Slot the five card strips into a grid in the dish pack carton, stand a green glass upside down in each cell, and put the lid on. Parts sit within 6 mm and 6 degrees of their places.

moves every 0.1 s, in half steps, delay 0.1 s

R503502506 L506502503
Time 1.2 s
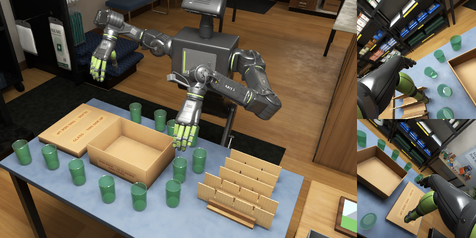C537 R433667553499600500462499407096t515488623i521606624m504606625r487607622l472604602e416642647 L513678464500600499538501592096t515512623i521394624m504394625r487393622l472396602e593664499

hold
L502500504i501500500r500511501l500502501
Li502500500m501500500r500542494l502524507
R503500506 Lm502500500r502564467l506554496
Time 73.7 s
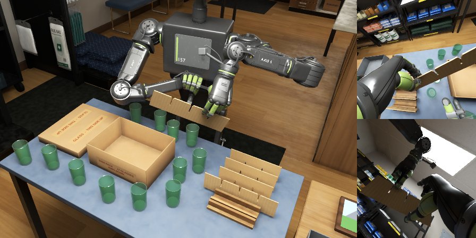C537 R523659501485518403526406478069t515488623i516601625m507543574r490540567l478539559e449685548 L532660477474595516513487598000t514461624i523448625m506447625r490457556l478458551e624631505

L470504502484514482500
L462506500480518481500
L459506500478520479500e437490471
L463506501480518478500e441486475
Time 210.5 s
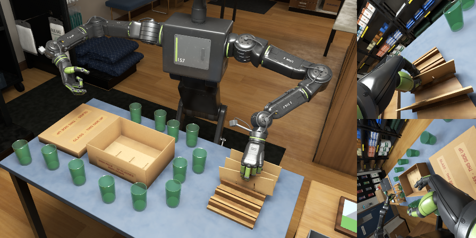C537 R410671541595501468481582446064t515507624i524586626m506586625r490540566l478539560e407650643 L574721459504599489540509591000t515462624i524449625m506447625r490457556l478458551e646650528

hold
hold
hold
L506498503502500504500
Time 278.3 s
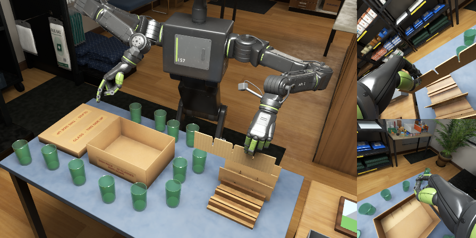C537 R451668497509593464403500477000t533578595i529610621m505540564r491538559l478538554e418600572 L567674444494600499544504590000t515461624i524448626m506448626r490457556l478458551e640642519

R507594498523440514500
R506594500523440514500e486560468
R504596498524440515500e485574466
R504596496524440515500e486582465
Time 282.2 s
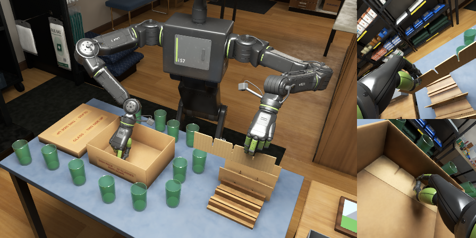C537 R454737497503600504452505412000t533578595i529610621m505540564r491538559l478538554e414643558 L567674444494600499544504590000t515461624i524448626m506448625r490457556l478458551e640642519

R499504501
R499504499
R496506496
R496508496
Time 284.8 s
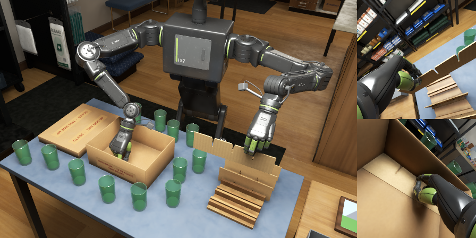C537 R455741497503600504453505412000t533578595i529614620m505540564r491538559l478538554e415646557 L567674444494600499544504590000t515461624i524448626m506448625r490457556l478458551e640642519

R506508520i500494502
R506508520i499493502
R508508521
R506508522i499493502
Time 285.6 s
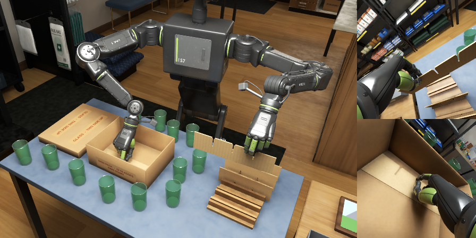C537 R458741501503600503453504412000t533578595i529611621m505540564r491538559l478538554e414647558 L567674444494600499544504590000t515461624i524448626m506448625r490457556l478458551e640642519

hold
Ri499493502
R500510508
hold
R499498504500500500500
R500488506503500500500
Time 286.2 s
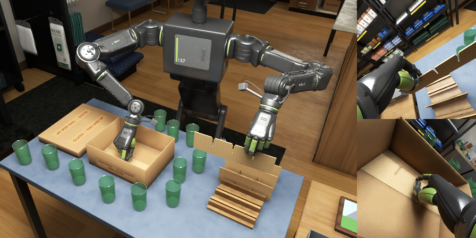C537 R458741502503600503453504412000t533578595i529609621m505540564r491538559l478538554e414647558 L567674444494600499544504590000t515461624i524448626m506448625r490457556l478458551e640642519

R500476508506500500500i499496502
R500454508i500503499
R502432507i500505498
R500420506
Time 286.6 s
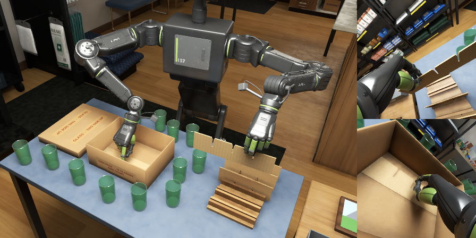C537 R458733503503600504453505412000t533578595i528606623m505540564r491538559l478538554e412640560 L567674444494600499544504590000t515461624i524448626m506448625r490457556l478458551e640642519

R500420503501500499500i500503499
R500422503
R502424504e503452506
R499440504e507462501
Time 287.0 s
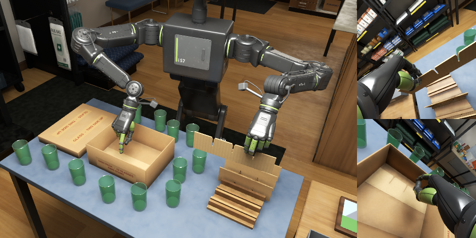C537 R458717503503600505453506412000t533578595i528610621m505540564r491538559l478538554e411632563 L567674444494600499544504590000t515461624i524448626m506448625r490457556l478458551e640642519

R500460503
R502482504
hold
hold
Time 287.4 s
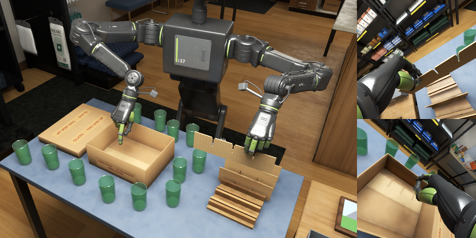C537 R458707503503600505453506412000t533578595i528610621m505540564r491538559l478538554e410625566 L567674444494600499544504590000t515461624i524448626m506448625r490457556l478458551e640642519

hold
R499502504
Rt500498502m500500501
Rt499484516i499499501m500498512
Rt494457529i497498502m500510540r500500502l500500501
Rt489431528i496496503m500541556r500500503l501500502
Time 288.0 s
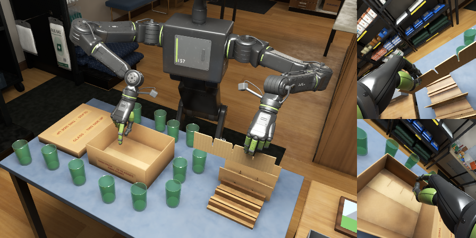C537 R458707503503600505453506412000t532563610i527609622m505538579r491538559l478538554e410625566 L567674444494600499544504590000t515461624i524448626m506448625r490457556l478458551e640642519

Rt486428514m501564546r500502506l500501504
Rt487448500i498497501m501556521
Rm501529503l500501503
Rt496490497m501511499r499501502
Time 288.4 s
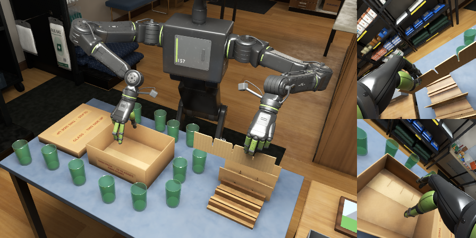C537 R458707503503600505453506412096t516491624i524605624m506602625r491540565l478539558e410625566 L567674444494600499544504590000t515461624i524448626m506448625r490457556l478458551e640642519

hold
hold
hold
R500502483494500503500t500507501i500493501m500494500
R499504466492500506500
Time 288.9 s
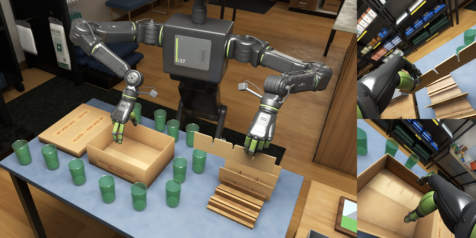C537 R458707502503600505453505412096t515488623i524605624m507606625r490540566l478539559e411625565 L567674444494600499544504590000t515461624i524448626m506448625r490457556l478458551e640642519

R499510469494500506500t500506501m500494500
R498516479496500504500t500505501i500497501m500498501
R500512492t500501500i500499500m500498500
R499506501497500500500m500499500
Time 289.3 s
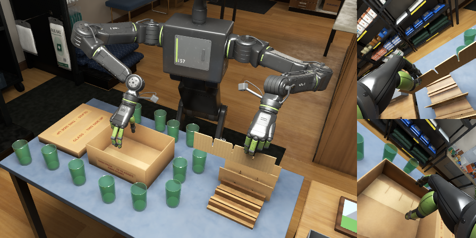C537 R457709495499600500453500412087t515496624i524598625m507599625r490540566l478539559e413627561 L567674444494600499544504590000t515461624i524448626m506448625r490457556l478458551e640642519

Ri500501500
Rt500499500
hold
R500510503
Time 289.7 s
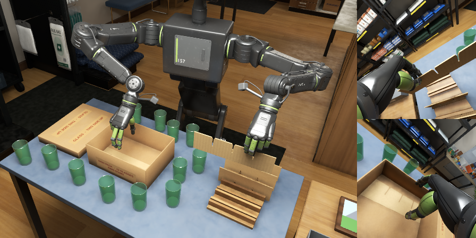C537 R457709495499600499453499412088t515495624i524599625m506598625r490540566l478539559e413627561 L567674444494600499544504590000t515461624i524448626m506448625r490457556l478458551e640642519

R500522503499500501500
R500536503
R500548503497500500500
R499554504
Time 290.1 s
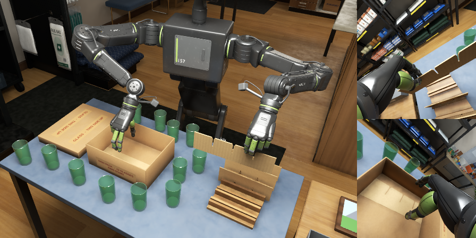C537 R457714494499600499453498412088t515495624i524599626m506598625r490540566l478539559e414632559 L567674444494600499544504590000t515461624i524448626m506448625r490457556l478458551e640642519

R497554506
R497552506
R500552506e518534475
R500554506
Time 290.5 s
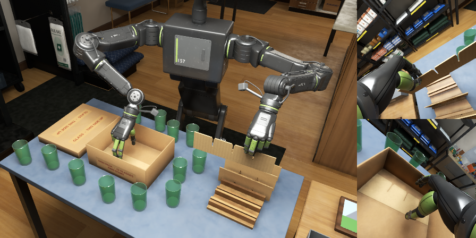C537 R457726494499600498453498412088t515495624i524599626m506598625r490540566l478539559e415639557 L567674444494600499544504590000t515461624i524448626m506448625r490457556l478458551e640642519

R499552504
R500550506
R500542506
R499530504
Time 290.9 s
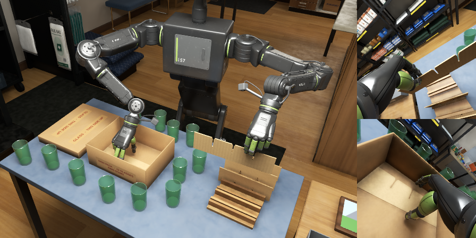C537 R457736494499600498453498412088t515495624i524599626m506598625r490540566l478539559e416644555 L567674444494600499544504590000t515461624i524448626m506448625r490457556l478458551e640642519

R499520504
R499510504
R500506506
hold
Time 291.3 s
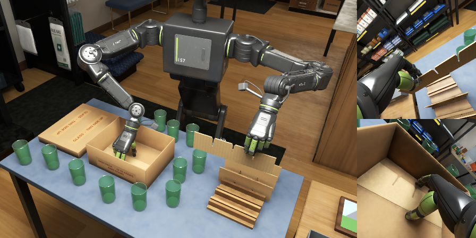C537 R457740494499600498453497412088t515495624i524599626m506598625r490540566l478539559e417647555 L567674444494600499544504590000t515461624i524448626m506448625r490457556l478458551e640642519

hold
R499502504
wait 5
R497502506
hold
hold
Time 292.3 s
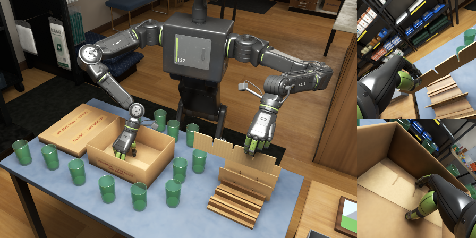C537 R457740494499600498453497412088t515495624i524599626m506598625r490540566l478539559e417647555 L567674444494600499544504590000t515461624i524448626m506448625r490457556l478458551e640642519

hold
R500504506
R500506506
R499508504
R499510504
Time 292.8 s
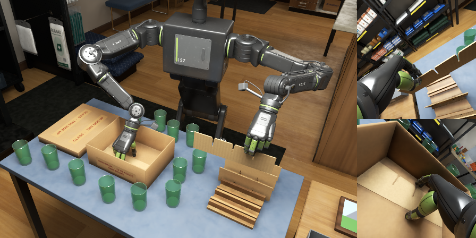C537 R457741494499600498453497412088t515495624i524599626m506598625r490540566l478539559e417648555 L567674444494600499544504590000t515461624i524448626m506448625r490457556l478458551e640642519

hold
R500508506
hold
hold
Rt501502501
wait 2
Rm500500501
Lt500488496i498506497m500505497
Rt501502500
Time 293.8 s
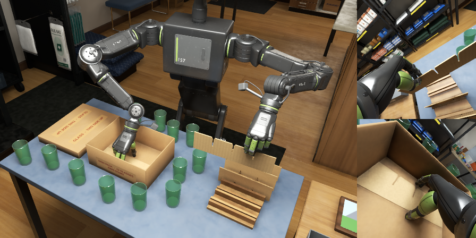C537 R457741494499600498453498412089t515495625i524599626m506598625r490540566l478539559e417648555 L567674444494600499544504590000t515461624i524448626m506448625r490457556l478458551e640642519

hold
Rt501511500i500489500m500489500
Rt500512500
Rt500513501i500489500m500489500
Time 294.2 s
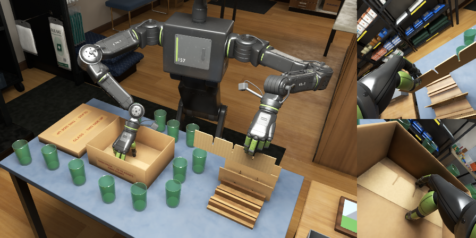C537 R457741494499600497453497412087t515495624i524596626m506598626r490540566l478539559e417648555 L567674444494600499544504590000t515461624i524448625m506448625r490457556l478458551e640642519

R497508506t500514501i500489500m500488500
R497506506t501502501i500501500m500488500
Rt501503501i500501500m500500499
Rt501508501i499500500m500500499r500500499l501500499
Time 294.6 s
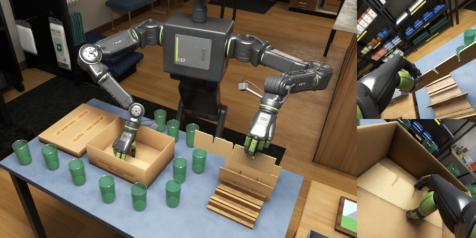C537 R457740494499600497453497412071t515500624i524586626m506585626r490540566l478539559e417648555 L567674444494600499543504590000t515461624i524448625m506448625r490457556l478458551e640642519

R499508507501500501500r500500497l501500497
Ri500497500
R499508504t500508500r500500497
Rr500500497l501500498
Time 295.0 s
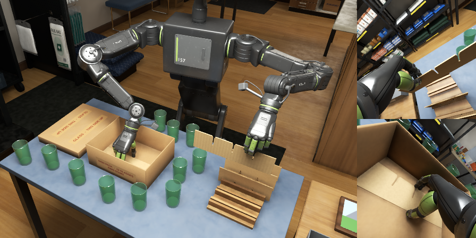C537 R457740494499600498453498412070t515501625i523586626m506587625r490540563l479539557e417647555 L567674444494600499544504590000t515461624i524448625m506448625r490457556l478458551e640642519

Rl501500498
Rt500508500m500498500r500501497l500500498
Ri500497500l500501498
R499506504t500509501
Lt502488496i499506498m499506497
Rm500497501r500501499l500501499
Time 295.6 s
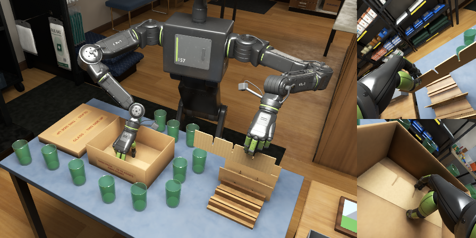C537 R457740494499600498453498412069t515502624i523586626m506586625r490541559l479540554e417647555 L567674444494600499544504590000t515461624i524448625m506448625r490457556l478458551e640642519

R499508504
hold
hold
R499508504
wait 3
R499502504500500500500
hold
